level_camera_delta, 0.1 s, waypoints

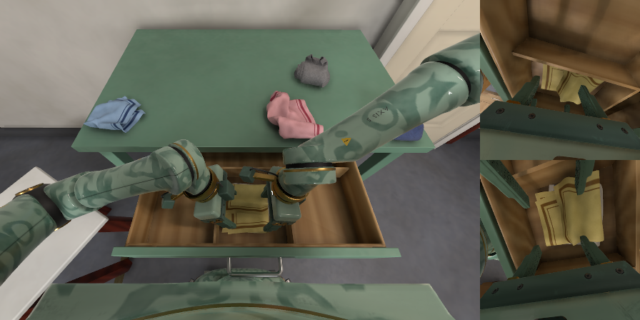R 68 463 120, -20 98 -9, 0 9 100, 76. L -22 461 126, 39 92 -8, 0 9 100, 76. Base. Head 0 60. Camera 1187, 0 87 50, 100 0 0

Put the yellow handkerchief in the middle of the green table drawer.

R500492498500500500500 L500492498500500500500 B500500500 E500497
